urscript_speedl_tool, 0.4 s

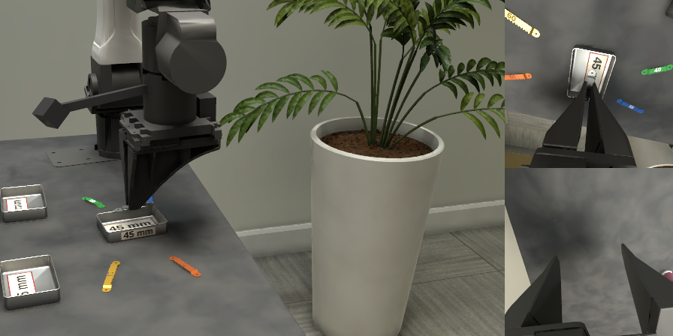R -571 251 410, 4 100 3, 84 -5 54, 75. L -120 330 723, 0 100 0, -43 0 90, 7. Camera 369, 1 37 93, 100 -4 0

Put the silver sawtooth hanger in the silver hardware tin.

speedl(in_tool([0.000, 0.000, 0.000, 0.00, 0.00, 0.00]), a=5) # right
rq_move(0) # right
speedl(in_tool([0.002, 0.005, 0.048, 0.00, 0.00, -0.03]), a=5) # left
rq_move(245) # left
